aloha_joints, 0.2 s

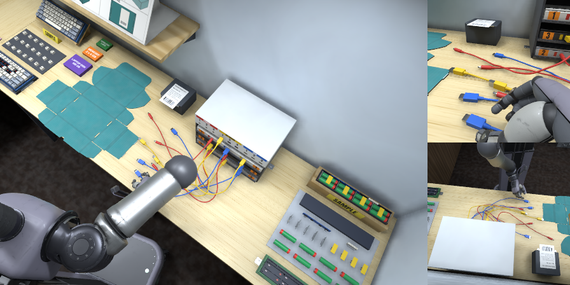R joints 94 26 16 132 -21 80 22, 359 -65 42, 31 63 -71, 90 -44 0, 15, tips 12 20 105, 13 58 105, 6 37 62, -8 34 55. Torso joints 834. Base. Camera 81 -424 1130, 44 12 -89, 36 -93 5
[1.632, 0.455, 0.279, 2.297, -0.365, 1.393, 0.380, 0.18, 0.012, 0.020, 0.105, 0.013, 0.058, 0.105, 0.006, 0.037, 0.062, -0.008, 0.034, 0.055, 0.834, 0.000, 0.000, 0.000]

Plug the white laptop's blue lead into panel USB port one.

[1.617, 0.455, 0.274, 2.292, -0.379, 1.401, 0.384, 0.19, 0.012, 0.019, 0.104, 0.012, 0.058, 0.105, 0.006, 0.037, 0.062, -0.008, 0.034, 0.056, 0.834, 0.000, 0.000, 0.000]
